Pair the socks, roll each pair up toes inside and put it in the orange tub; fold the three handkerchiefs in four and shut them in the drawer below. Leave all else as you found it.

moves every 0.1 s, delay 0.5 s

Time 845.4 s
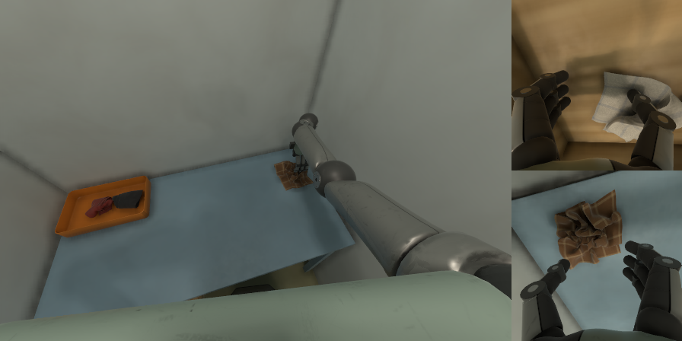C553 R554681400499600496515496401083t500449645i523550647m500549647r477550646e552599318 L415738219500599490494510599090t500557644i523451646m500449647r477451647e371602232 E494553

L494500493499506501500t500494501i500504500m500504500r500505500
L494500493499506501500t500494500
L494500493499506500500i500504500m500504500r500504500
L494500493498505500500t500495500i500503500
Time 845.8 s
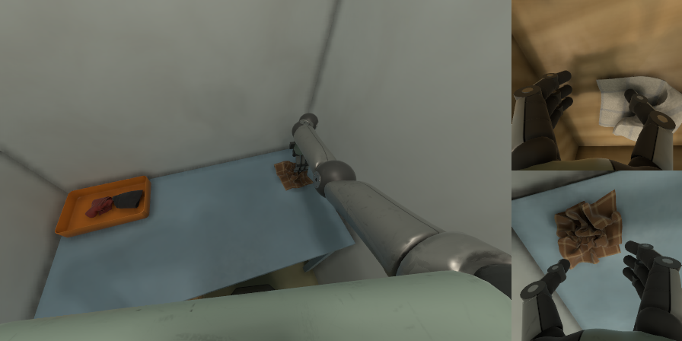C553 R554681400499600496515496401083t500449645i523550647m500549647r477550646e552599318 L412738217500599489502511599081t500553644i523454646m500454647r477454647e371601232 E494553

L495499494498505501500t500496500i500505500m500505500r500504500
L496499495499505501500t500495500
L497500496499504500500t500495500i500504500m500504500r500504500
L497500496499504500500t500495500m500503500r500503500
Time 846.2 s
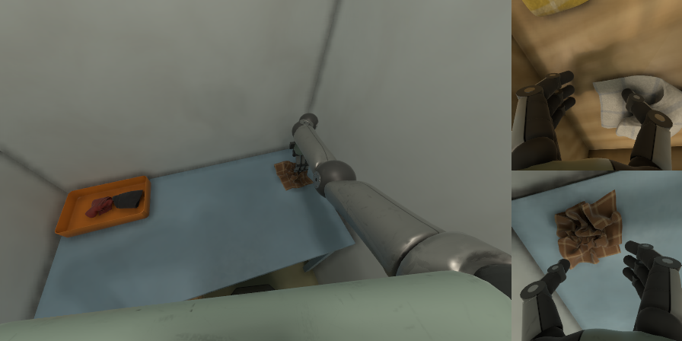C553 R554681400499600496515496401083t500449645i523550647m500549647r477550646e552599318 L409738214498599488512512598072t500548645i523458646m500458647r477459647e370600231 E494553

L497499496499504501500t500495500i500504500m500504500r500504500
L498500496498503501500t500495500
L499500497498503500500t500495500i500504500m500504500r500504500
L499499498t500495500i500503500
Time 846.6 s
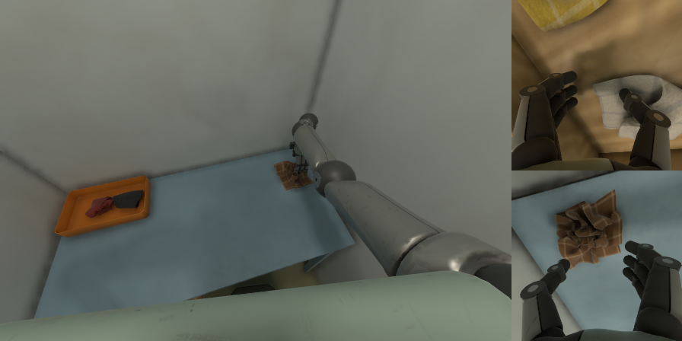C553 R554681400499600496515496401083t500449645i523550647m500549647r477550646e552599318 L407737211497599486520514597063t500544645i523463646m500463647r477462647e370600231 E494553

L499500498499502501500t500495500
Lt500499500i500501500
Lt500495499i500503499m500503499r500503499
Lt500498500i500501500m500501500r500501500
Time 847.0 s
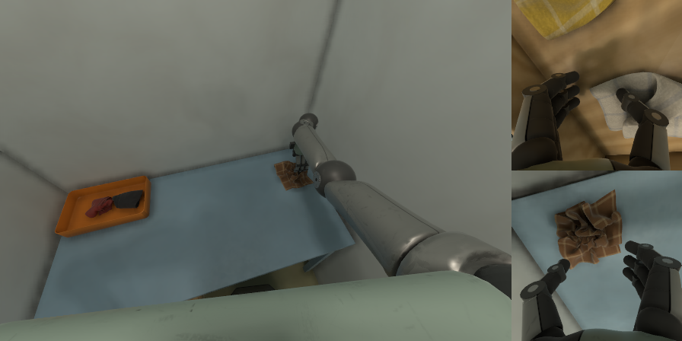C553 R554681400499600496515496401083t500449645i523550647m500549647r477550646e552599318 L405738210495599485524516596056t500540645i523466646m500466647r477466647e370600232 E494553

L501500499t500497500i500501500m500502500r500502500
Li500499500m500499500r500499500
hold
Lr500499500
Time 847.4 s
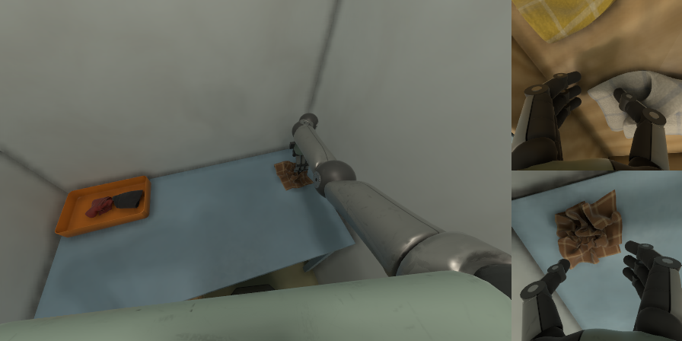C553 R554681400499600496515496401083t500449645i523550647m500549647r477550646e552599318 L405737210494598483527517595047t500534644i523469646m500470646r477469646e370600232 E494553

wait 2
L501494499
L501487499501500499500t500500501
L500482500
L501480500501499499500t500502500i500498500m500498500r500498500
L503481501503496499500t500502500
L504483503504494499500
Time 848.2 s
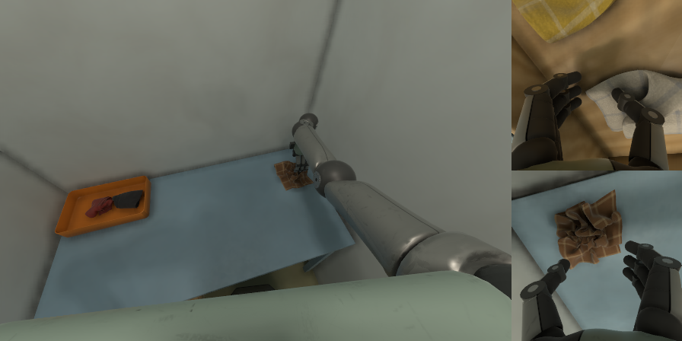C553 R554681400499600496515496401083t500449645i523550647m500549647r477550646e552599318 L405737210494598483527518595046t500532645i523469646m500469646r477469646e370600232 E494553

L508486508504491500500
L514489513505489500500
L518490517505489500500
L520491519505489499500
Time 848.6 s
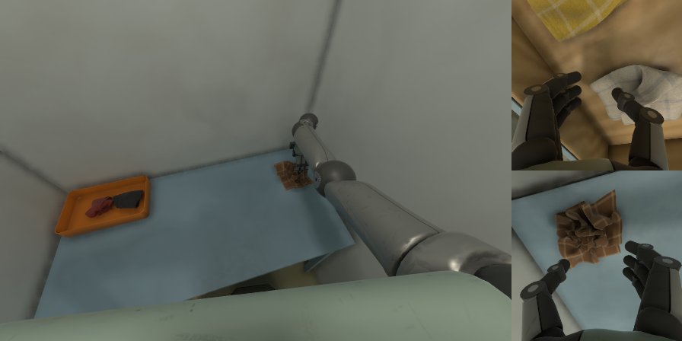C553 R554681400499600496515496401083t500449645i523550647m500549647r477550646e552599318 L405730210496599485526516595047t500533645i523468646m500468646r477468646e367594231 E494553

L523492520506488499500
L523493518505488500500
L522493516504489500500
L521492514502490500500
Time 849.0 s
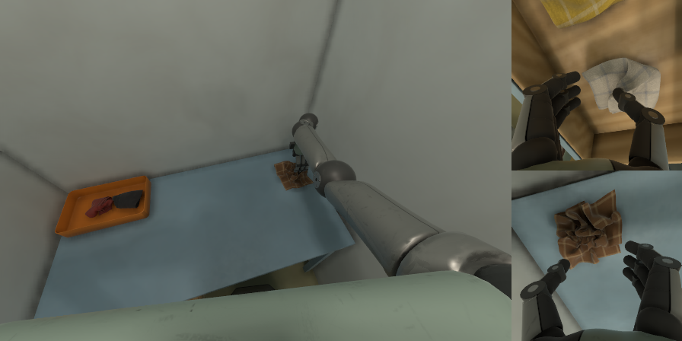C553 R554681400499600496515496401083t500449645i523550647m500549647r477550646e552599318 L409724215498600491512509599049t500534645i523467646m500467646r477467646e365589229 E494553

L521492512501490500500
L522493512501490500500
L521495509500491500500
L518496508500492500500
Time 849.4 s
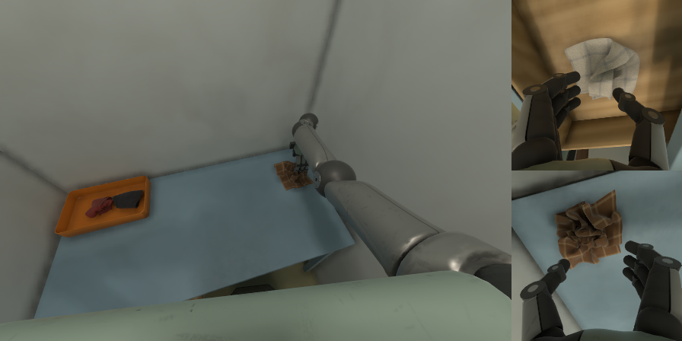C553 R554681400499600496515496401083t500449645i523550647m500549647r477550646e552599318 L418721222500600497497503600049t500534645i523467646m500467646r477467646e365590229 E494553

L514496505500495500500
L510497503500497500500
L506499501500498500500
hold
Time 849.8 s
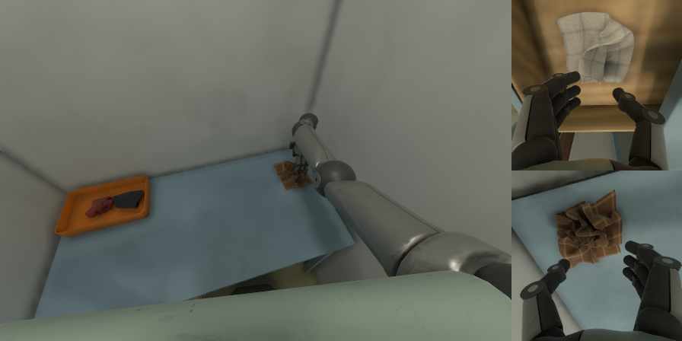C553 R554681400499600496515496401083t500449645i523550647m500549647r477550646e552599318 L428718229500600500480500598049t500534645i523467646m500467646r477467646e366593230 E494553

hold
L500499499500497500500t500498500i500501501m500501500r500502500
L499500499500493500500t500495500i500504501m500505500r500505500
L499500499500489500500
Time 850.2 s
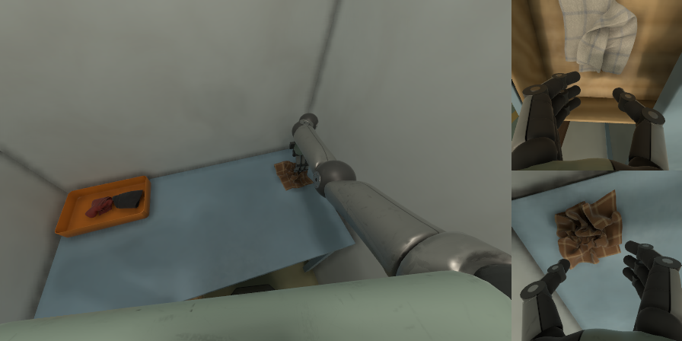C553 R554681400499600496515496401083t500449645i523550647m500549647r477550646e552599318 L433717232500600500472501596049t500534645i523467646m500467646r477467646e368596231 E494553

L498501500500486500500t500496500i500505500m500505500r500504500
L498502501501483500500t500496499i500502499m500501500
L498502501501482501500t500498500i500502500m500501500
L497502501500482501500t500499500m500501500r500501500
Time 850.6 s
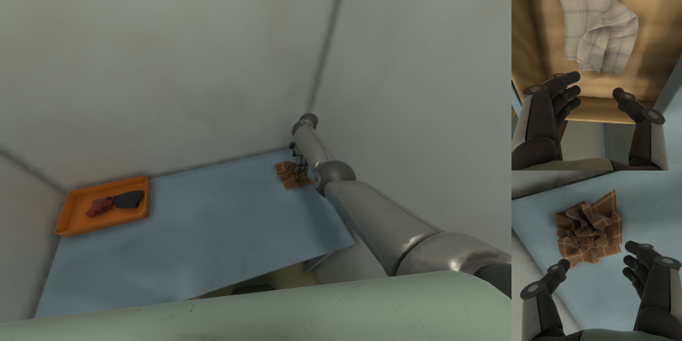C553 R554681400499600496515496401083t500449645i523550647m500549647r477550646e552599318 L433717232500600499469501595048t500534645i523467647m500468646r477468646e368596231 E494553

L497503501500482500500i500501500
L497504501500483500500e500500502
L497504501500483500500
L497504502500482500500
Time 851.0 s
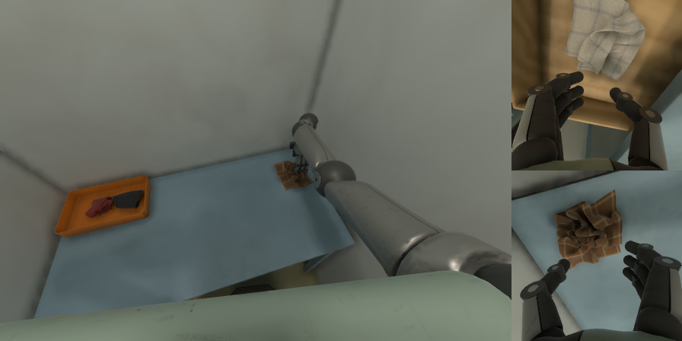C553 R554681400499600496515496401083t500449645i523550647m500549647r477550646e552599318 L432718232500600500448500585039t500529645i523472647m500472646r477472646e368596230 E494553

L497504502500482500500
L497504502500482500500
L497504502500482500500
L496505502500482500500
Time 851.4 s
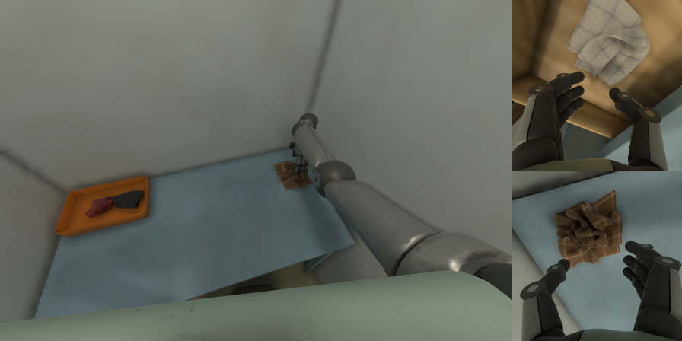C553 R554681400499600496515496401083t500449645i523550647m500549647r477550646e552599318 L430719233500600500429500571038t500529645i523473647m500473646r477473646e368596229 E494553

L496506503500482500500
L496506503500483499500
L496507504501482499500
L495508504501482500500
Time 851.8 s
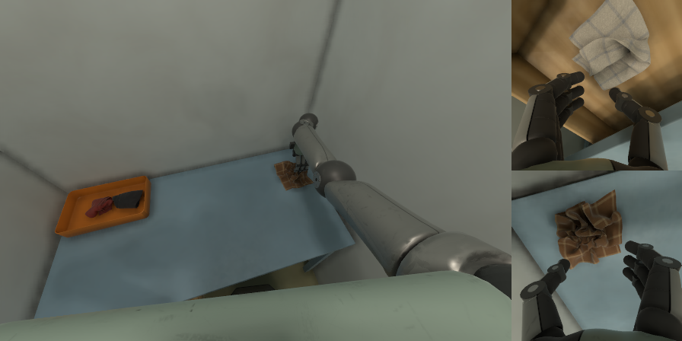C553 R554681400499600496515496401083t500449645i523550647m500549647r477550646e552599318 L429721234500600500413500549038t500529645i523473647m500473646r477473646e368596228 E494553

L496508504500482500500
L495509504500483499500
L495509504500483499500
L495508504500484500500
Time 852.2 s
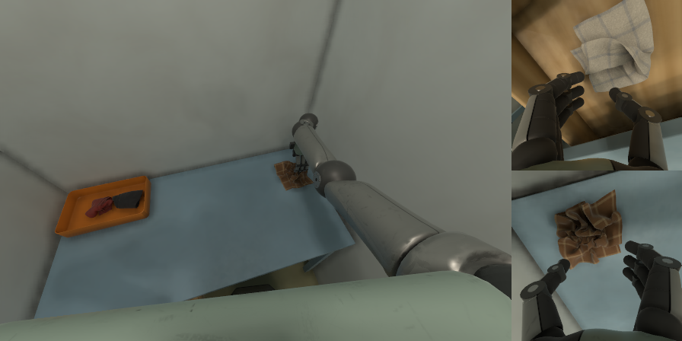C553 R554681400499600496515496401083t500449645i523550647m500549647r477550646e552599318 L426724236501600500402501520038t500529645i523473647m500473646r477473646e369597227 E494553

L496507503500487500500
L497506503500490499500
L499504502500493499500
L500502501500496500500
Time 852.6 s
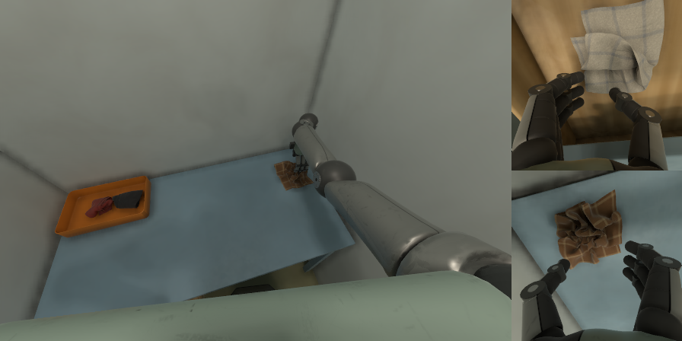C553 R554681400499600496515496401083t500449645i523550647m500549647r477550646e552599318 L424728238502600501400502496038t500529645i523473647m500473646r477473646e369598226 E494553

hold
hold
L500500499
L500502500
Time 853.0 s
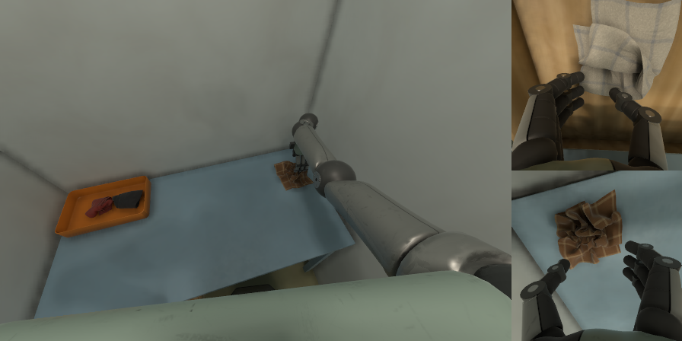C553 R554681400499600496515496401083t500449645i523550647m500549647r477550646e552599318 L422731240503600501403503476038t500529645i523473647m500473646r477473646e370600226 E494553

L500505500
L499507500
L499507500
L499507501
L499507501
